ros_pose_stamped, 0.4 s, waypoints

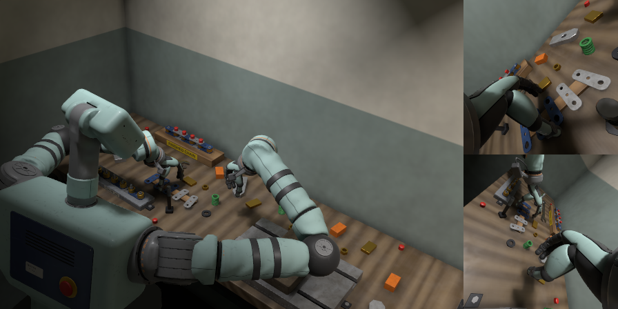R 472 -186 126, 0 0 -100, 58 81 0, 26, tips 13 20 104, 17 59 105, 4 58 105. L 507 52 36, 0 0 -100, -98 19 0, 73, tips 12 3 104, 18 -82 105, 4 -82 105. Base. Camera -497 -643 942, 75 37 -55, 46 -89 4
right_pose: {position: {x: 0.4719, y: -0.1859, z: 0.1260}, orientation: {x: 0.305, y: 0.952, z: 0.001, w: 0.001}}
right_gripper: {position: 0.0259}
right_thumb: {thumb_x: 0.0125, thumb_y: 0.0199, thumb_z: 0.1044}
right_index: {index_x: 0.0173, index_y: 0.0588, index_z: 0.1052}
right_middle: {middle_x: 0.0037, middle_y: 0.0581, middle_z: 0.1049}
left_pose: {position: {x: 0.5072, y: 0.0524, z: 0.0358}, orientation: {x: 0.638, y: -0.770, z: -0.002, w: 0.000}}
left_gripper: {position: 0.0728}
left_thumb: {thumb_x: 0.0123, thumb_y: 0.0033, thumb_z: 0.1042}
left_index: {index_x: 0.0181, index_y: -0.0821, index_z: 0.1051}
left_middle: {middle_x: 0.0036, middle_y: -0.0822, middle_z: 0.1053}
base: {forward: 0.0000, left: 0.0000, turn_left: 0.000}

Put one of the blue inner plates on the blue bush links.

right_pose: {position: {x: 0.4720, y: -0.1858, z: 0.1259}, orientation: {x: 0.305, y: 0.952, z: 0.001, w: 0.001}}
right_gripper: {position: 0.0258}
right_thumb: {thumb_x: 0.0124, thumb_y: 0.0201, thumb_z: 0.1044}
left_pose: {position: {x: 0.5066, y: 0.0519, z: 0.0157}, orientation: {x: 0.638, y: -0.770, z: -0.002, w: 0.000}}
left_gripper: {position: 0.0704}
left_thumb: {thumb_x: 0.0123, thumb_y: 0.0023, thumb_z: 0.1042}
left_index: {index_x: 0.0181, index_y: -0.0811, index_z: 0.1051}
left_middle: {middle_x: 0.0036, middle_y: -0.0802, middle_z: 0.1053}
base: {forward: -0.0001, left: 0.0000, turn_left: 0.000}
